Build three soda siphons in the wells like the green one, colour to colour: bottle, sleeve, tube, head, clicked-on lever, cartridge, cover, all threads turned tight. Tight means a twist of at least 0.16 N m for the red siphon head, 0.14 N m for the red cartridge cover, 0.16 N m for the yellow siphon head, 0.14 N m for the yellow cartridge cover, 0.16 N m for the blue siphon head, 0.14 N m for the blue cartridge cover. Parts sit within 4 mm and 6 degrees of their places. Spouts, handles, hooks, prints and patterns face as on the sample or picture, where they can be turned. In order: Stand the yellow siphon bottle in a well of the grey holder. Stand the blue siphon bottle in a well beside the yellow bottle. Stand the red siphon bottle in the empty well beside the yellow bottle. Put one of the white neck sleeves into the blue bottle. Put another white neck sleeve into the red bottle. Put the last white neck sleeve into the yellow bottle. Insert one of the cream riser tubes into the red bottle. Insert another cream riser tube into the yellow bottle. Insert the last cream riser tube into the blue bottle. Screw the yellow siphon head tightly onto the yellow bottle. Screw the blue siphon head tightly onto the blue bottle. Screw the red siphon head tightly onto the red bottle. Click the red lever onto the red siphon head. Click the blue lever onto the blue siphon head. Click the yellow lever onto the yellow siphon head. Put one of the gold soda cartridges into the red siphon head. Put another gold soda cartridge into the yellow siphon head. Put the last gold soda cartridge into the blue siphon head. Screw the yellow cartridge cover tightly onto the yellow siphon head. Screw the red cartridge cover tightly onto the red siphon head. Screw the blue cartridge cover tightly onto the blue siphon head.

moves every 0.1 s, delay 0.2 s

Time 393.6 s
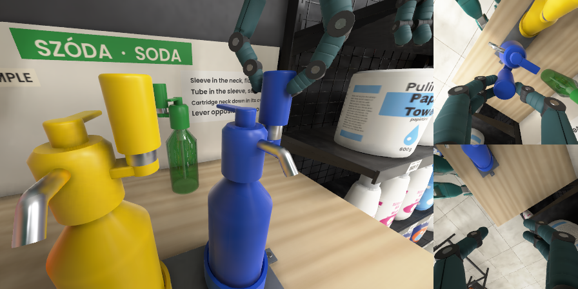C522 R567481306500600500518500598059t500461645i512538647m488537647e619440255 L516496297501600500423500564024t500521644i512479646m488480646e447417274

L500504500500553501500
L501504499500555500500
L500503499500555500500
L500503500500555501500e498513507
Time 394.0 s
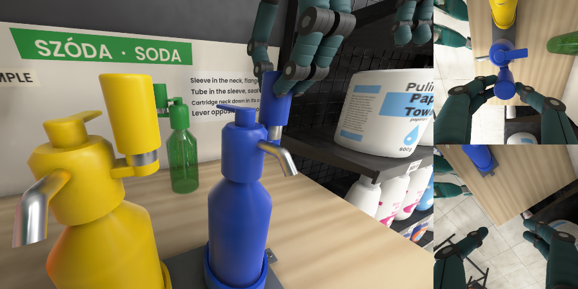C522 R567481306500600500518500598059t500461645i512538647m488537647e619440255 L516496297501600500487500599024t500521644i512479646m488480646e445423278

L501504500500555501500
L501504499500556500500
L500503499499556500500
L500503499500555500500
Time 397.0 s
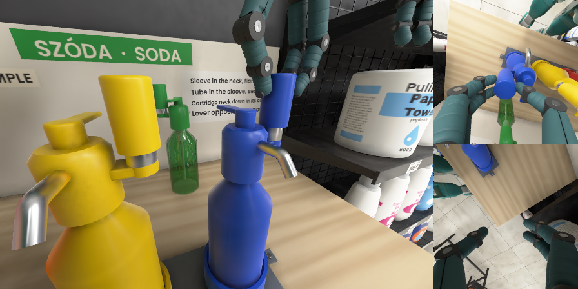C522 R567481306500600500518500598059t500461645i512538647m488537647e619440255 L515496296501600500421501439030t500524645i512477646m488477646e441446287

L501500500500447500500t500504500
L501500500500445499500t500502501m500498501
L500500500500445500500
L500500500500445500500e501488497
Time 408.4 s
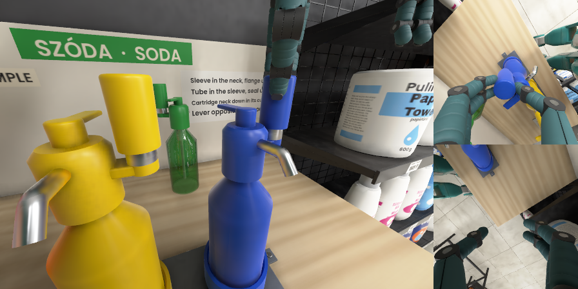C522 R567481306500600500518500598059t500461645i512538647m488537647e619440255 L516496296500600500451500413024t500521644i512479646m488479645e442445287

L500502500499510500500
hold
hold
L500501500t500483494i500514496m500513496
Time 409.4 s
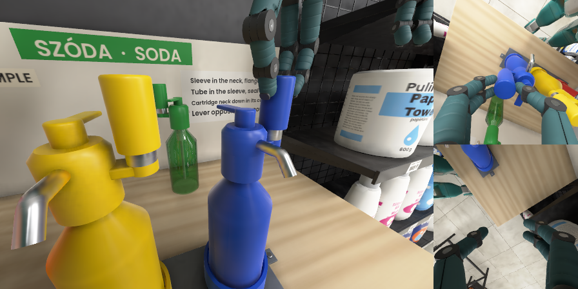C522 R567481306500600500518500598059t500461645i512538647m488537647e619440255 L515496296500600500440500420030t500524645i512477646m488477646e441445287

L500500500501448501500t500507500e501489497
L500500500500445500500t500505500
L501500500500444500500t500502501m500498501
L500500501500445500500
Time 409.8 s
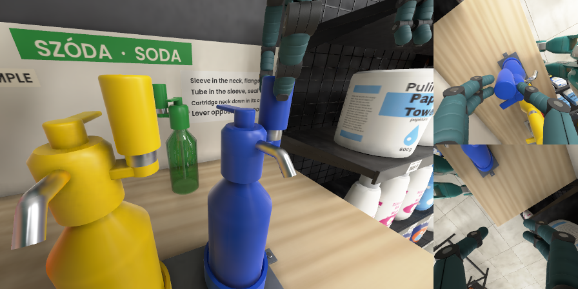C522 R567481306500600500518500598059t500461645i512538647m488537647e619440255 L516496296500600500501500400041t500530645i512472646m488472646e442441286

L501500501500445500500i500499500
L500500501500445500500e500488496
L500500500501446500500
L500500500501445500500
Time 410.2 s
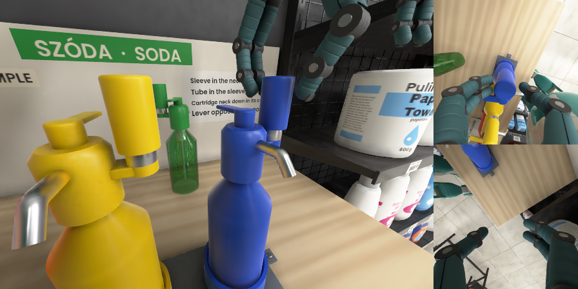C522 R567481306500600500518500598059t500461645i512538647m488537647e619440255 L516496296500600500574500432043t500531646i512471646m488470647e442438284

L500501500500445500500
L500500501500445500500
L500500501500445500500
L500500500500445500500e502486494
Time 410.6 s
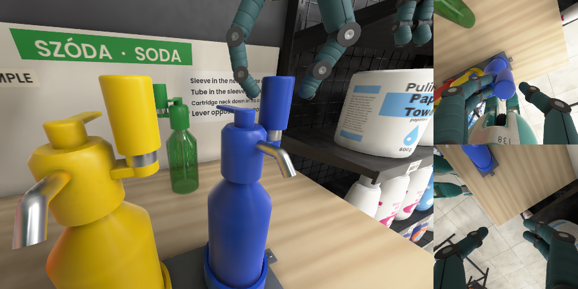C522 R567481306500600500518500598059t500461645i512538647m488537647e619440255 L516496296500600500600500507044t500531646i512470646m488470647e442433283

L500500500501446500500
L499500500501446500500
L499500501500445500500
L499500501500445500500
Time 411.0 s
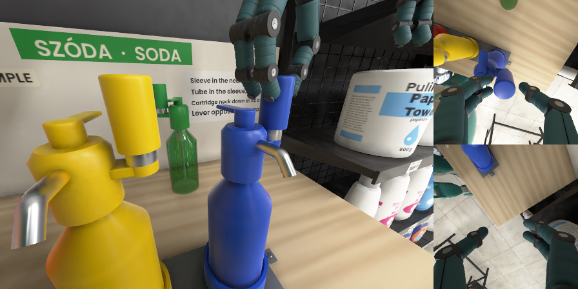C522 R567481306500600500518500598059t500461645i512538647m488537647e619440255 L516496297500600500564500577044t500531646i512470646m488470647e443428280

L500500500500445500500
L500500499500445500500
L500500500500446500500t500495500i500503501m500505500e506484490
L499500500500450500500i500510501m500506500
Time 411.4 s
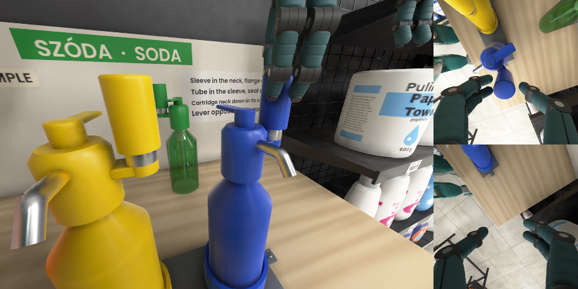C522 R567481306500600500518500598059t500461645i512538647m488537647e619440255 L516496297500600500488500599044t500531646i512470646m488470647e445423278

L499499500500458500500t500495500i500506501
L499500499500475500500t500495500i500506500m500506500
L500500500t500497500i500502500m500502500
Lt500491497i500508497m500507498
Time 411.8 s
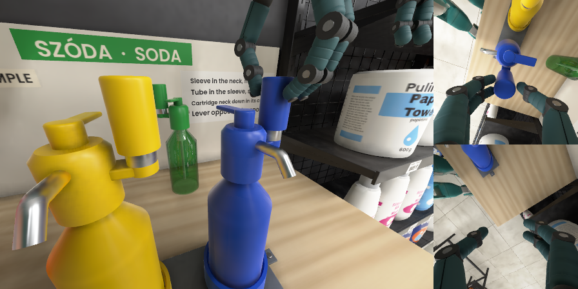C522 R567481306500600500518500598059t500461645i512538647m488537647e619440255 L515496297500600500428500569031t500525646i512477647m488476647e447418274

Lt500484494i500514495m500513496
Lt500482493i500516495m500514495
L500500500500503500500t500482493i500516495m500514495
L500501500500518500500
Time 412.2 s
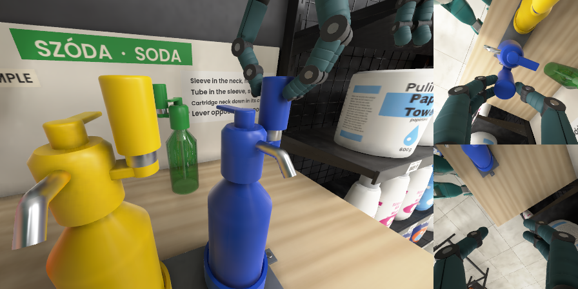C522 R567481306500600500518500598059t500461645i512538647m488537647e619440255 L515497297500600500427500568025t500522645i512479646m488479646e447418274

L501503501500534500500m500513496
L501503501500545500500t500483494
L500502500500550500500
L500502500500552500500
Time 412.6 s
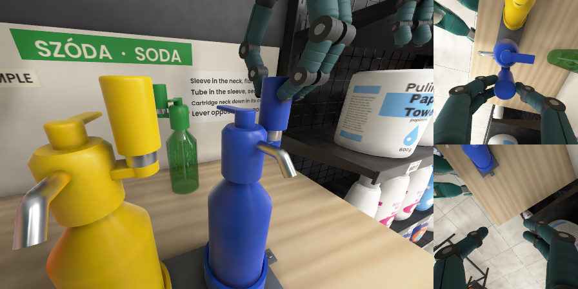C522 R567481306500600500518500598059t500461645i512538647m488537647e619440255 L516497297500600500462500592025t500522645i512480646m488480646e445421277

L501503500500553500500
L501503500500553501500
L500502500500552501500
L500502500500552500500
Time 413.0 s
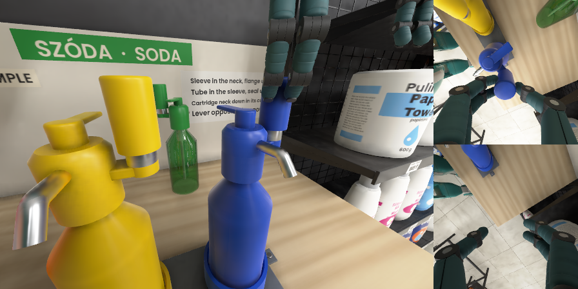C522 R567481306500600500518500598059t500461645i512538647m488537647e619440255 L516497297500600500537500593025t500522645i512480646m488480646e444427280

L501503500499553500500e498511505
L500503499499552500500
L500502499500552500500
L500502500500553500500
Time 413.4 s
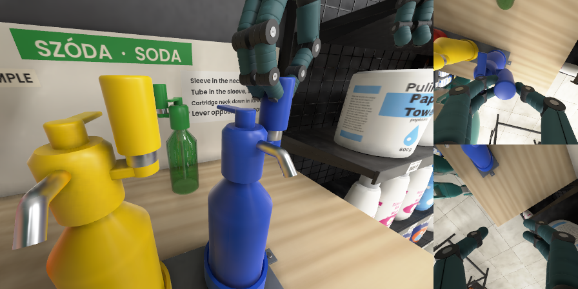C522 R567481306500600500518500598059t500461645i512538647m488537647e619440255 L516497296500600500594500533025t500522645i512480646m488480646e443432282

L501503499500553500500
L500503499500552500500
L500504499500552500500
L500504499499553501500e500509503
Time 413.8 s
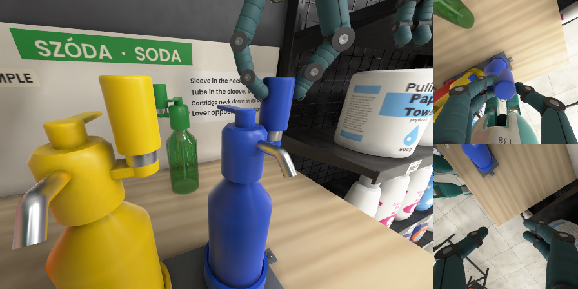C522 R567481306500600500518500598059t500461645i512538647m488537647e619440255 L516497296500600500594500467025t500522645i512480646m488480646e442437284

L500504500499553501500e500507502
L500505500500552500500
L499505500500552500500
L499505500499553500500
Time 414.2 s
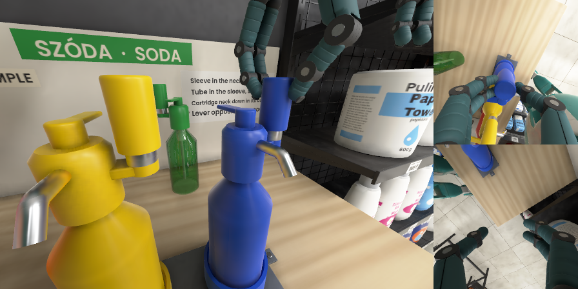C522 R567481306500600500518500598059t500461645i512538647m488537647e619440255 L516497296500600500545500410025t500522645i512480646m488480646e442440285

L499505500499553501500
L500505500500552501500
L499505500500552500500
L499505500499547500500
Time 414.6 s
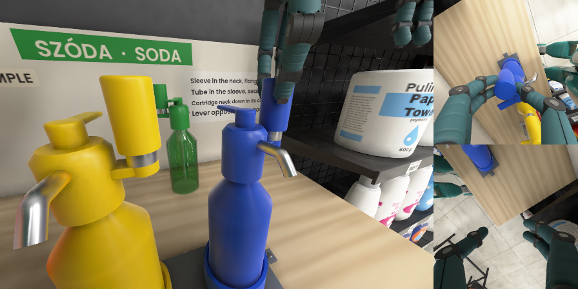C522 R567481306500600500518500598059t500461645i512538647m488537647e619440255 L516497296500600501470501405025t500522645i512480646m488480646e441444286

L499505500499540501500
L500505500500524501500
L500505501500509500500
Lt500484494i500514495m500511496
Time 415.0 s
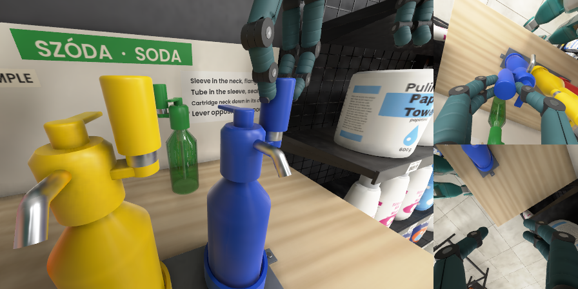C522 R567481306500600500518500598059t500461645i512538647m488537647e619440255 L516497296500600500425500434025t500522645i512480646m488480646e441447287

L499505501
L499505500500502501500
L500502499500504501500
L501500499500506500500t500482493i500517495m500514496
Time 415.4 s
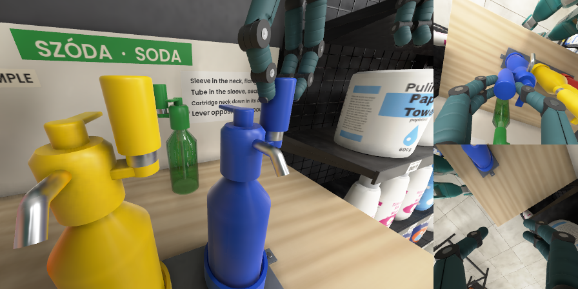C522 R567481306500600500518500598059t500461645i512538647m488537647e619440255 L516497296500600500423500436025t500522644i512479646m488480646e441447287

L501500498500508500500t500481493
L501501497500509500500i500517494
L501501497500506500500i500517494
Lt500483494i500516495
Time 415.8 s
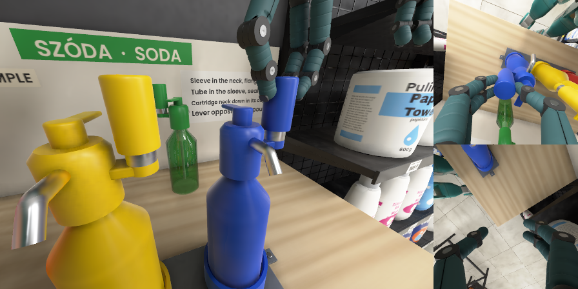C522 R567481306500600500518500598059t500461645i512538647m488537647e619440255 L516497295500600500417500444025t500521645i512479646m488480646e442447287

hold
Lt500484494i500515495m500512496
Lt500488496i500511497m500509497
L500500501t500496499i500504499m500503499
Lt500501500i500499500m500499500
L500500500500501500500t500502500i500498500m500498500
L500500500t500503500i500497500m500497500
Lt500504500i500496500m500496500
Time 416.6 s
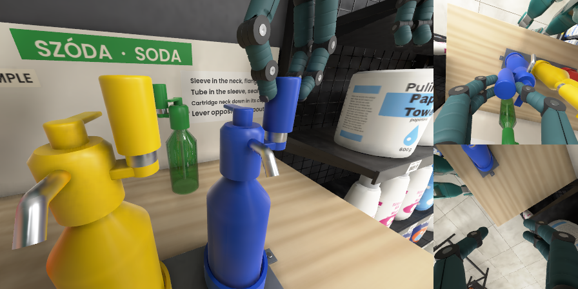C522 R567481306500600500518500598059t500461645i512538647m488537647e619440255 L516497295500600500416500445029t500524645i512478647m488478646e442447287

Lt500508500i500492500m500492500
Lt500508500
L500495500t500507500m500495500
L500486500t500501500
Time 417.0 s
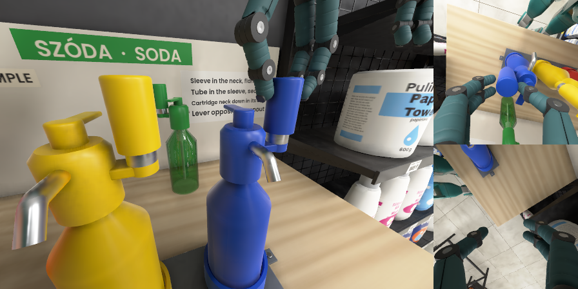C522 R567481306500600500518500598059t500461645i512538647m488537647e619440255 L516497295500600500416500446040t500530645i512473647m488473646e442447287

L500479500
L500477500m500499500
L500481500
L500490500
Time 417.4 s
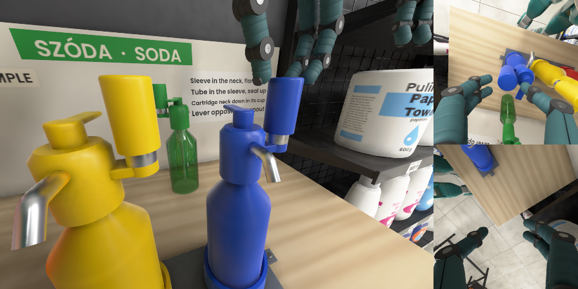C522 R567481306500600500518500598059t500461645i512538647m488537647e619440255 L516490295500600500416500446046t500533645i512469647m488470646e443443286

hold
hold
L500500500
L500503499e500497499
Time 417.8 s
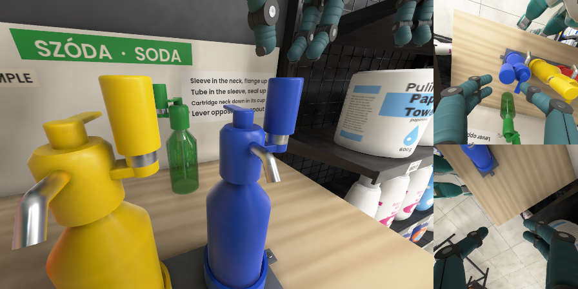C522 R567481306500600500518500598059t500461645i512538647m488537647e619440255 L516486295500600500416500446046t500533645i512469647m488469646e443442286

L500511496
L500519494
L500524496
L500522499t500494500i500507500m500506500
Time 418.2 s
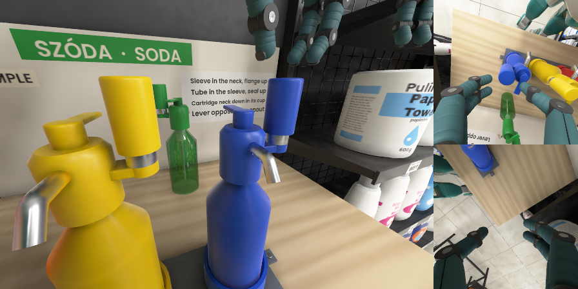C522 R567481306500600500518500598059t500461645i512538647m488537647e619440255 L516491293500600500416500446046t500533645i512469647m488469646e442443286

L500514500i500504500m500504500
L500506500t500492499i500507499m500506499
Lt500496500i500505500m500504500
Lt500496500i500505500m500504500
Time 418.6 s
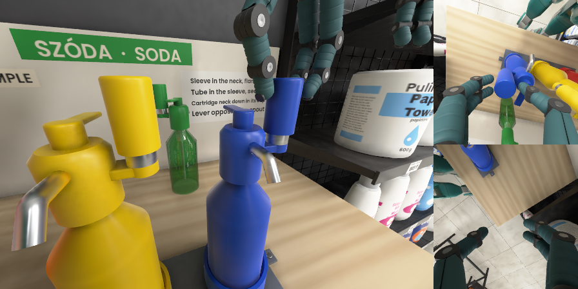C522 R567481306500600500518500598059t500461645i512538647m488537647e619440255 L516497293500600500416500446037t500528645i512473647m488473646e442446287

Lt500497501i500504501m500504501
Lt500497500i500503500m500504500
Lt500492498i500507498m500506499
Lt500484494i500512495m500511496
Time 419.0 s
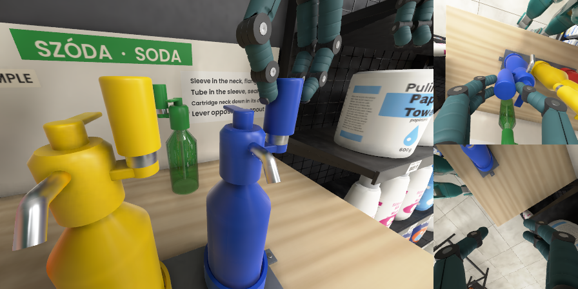C522 R567481306500600500518500598059t500461645i512538647m488537647e619440255 L516497293500600500416500446028t500523645i512479647m488478647e442446287

Lt500482492i500514494m500513495
Lt500482493i500515495m500514495
L500499501500498500500m500513496
L499499503500495500500t500481493i500516495m500514496
L499499503500493500500
L499499502
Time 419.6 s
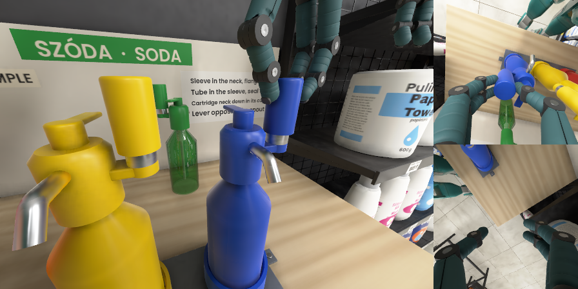C522 R567481306500600500518500598059t500461645i512538647m488537647e619440255 L516497293500600500418500443025t500522645i512480646m488479646e442446287

hold
Lt500483494i500515496m500513496
Li500514496
Lt500484494m500512496
L500500500t500487495i500511496m500510497
Lt500494498i500505499m500504499
Lt500501500i500499500m500499500
Lt500502500i500498500m500498500
Lt500503500i500497500m500497500
Lt500504500i500496500m500496500
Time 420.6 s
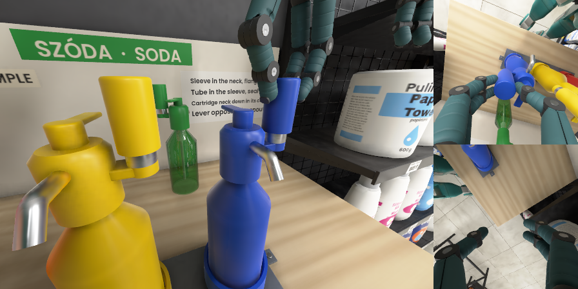C522 R567481306500600500518500598059t500461645i512538647m488537647e619440255 L516497294500600500420500440029t500524645i512478647m488477647e441446287

Lt500507500i500491500m500493500
Lt500506500
Li500495500
Lt500502500
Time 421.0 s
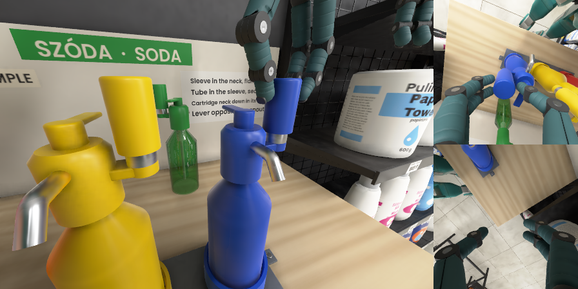C522 R567481306500600500518500598059t500461645i512538647m488537647e619440255 L516497294500600500420500440042t500530645i512470647m488471647e441446287

Lm500499500
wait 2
L500491500
L500481500
L500476500
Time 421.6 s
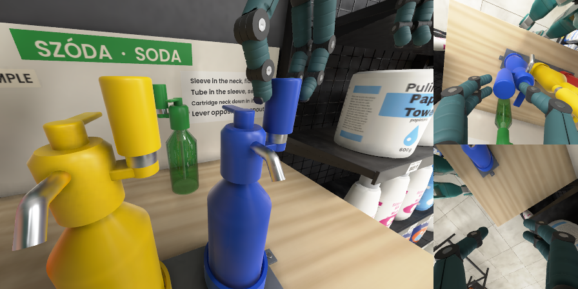C522 R567481306500600500518500598059t500461645i512538647m488537647e619440255 L516494294500600500420500440045t500532645i512469647m488469647e442445287

L500478500
L500485500
L500493500
hold
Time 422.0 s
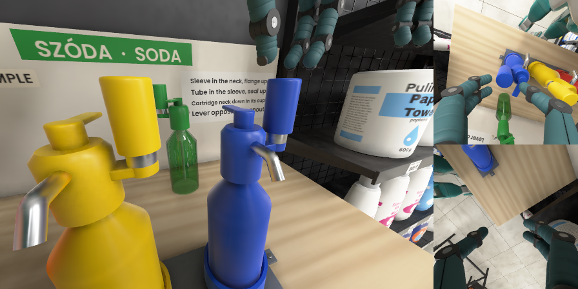C522 R567481306500600500518500598059t500461645i512538647m488537647e619440255 L516487294500600500420500440045t500532645i512469647m488469647e442441285

hold
L500490500
L500480500
L500468500
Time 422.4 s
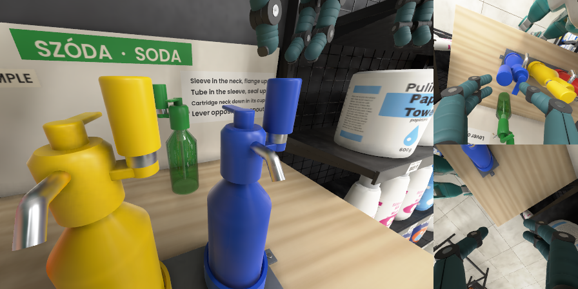C522 R567481306500600500518501598059t500461645i512538647m488537647e619440255 L516485294500600500420500440045t500532645i512469647m488469647e442440285

L500462500
L500463500
L500472500e505479491
L501484500e503481492
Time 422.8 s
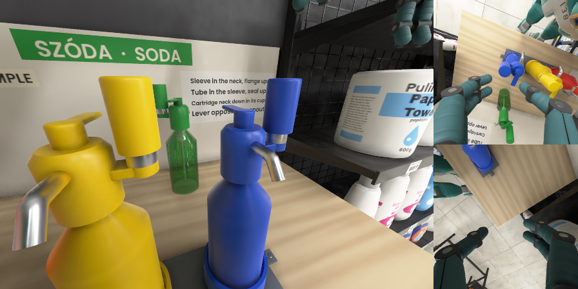C522 R567481306500600500518500598059t500461645i512538647m488537647e619440255 L516471294500600500420500440045t500532645i512469647m488469647e444433282

L500493500e501486494
Le500495498
L500498501
hold
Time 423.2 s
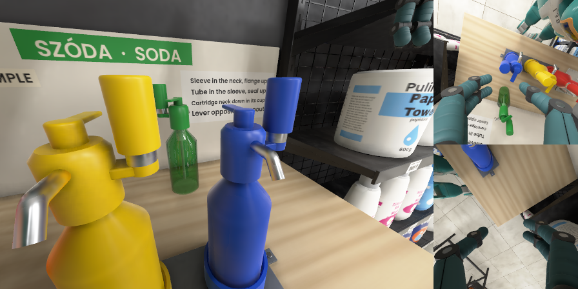C522 R567481306500600500518500598059t500461645i512538647m488537647e619440255 L516466294500600500420500440045t500532645i512469647m488469647e445427280

hold
hold
hold
hold
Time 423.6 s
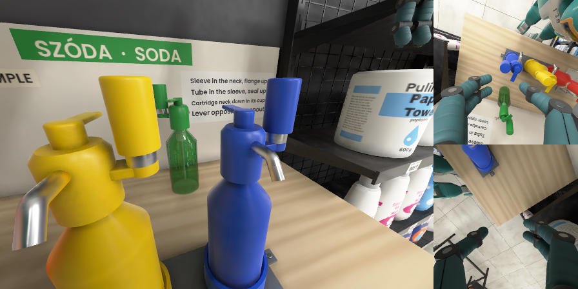C522 R567481306500600500518500598059t500461645i512538647m488537647e619440255 L516466294500600500420500440045t500532645i512469647m488469647e445427280

hold
hold
hold
hold
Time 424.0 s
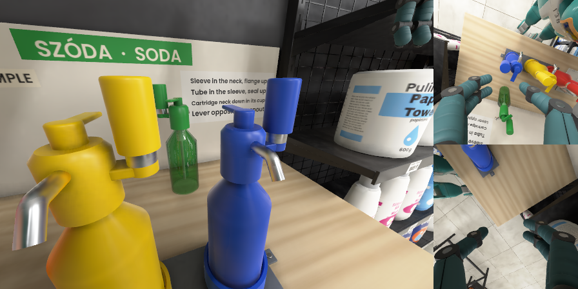C522 R567481306500600500518500598059t500461645i512538647m488537647e619440255 L516466294500600500420500440045t500532645i512469647m488469647e445427280

done
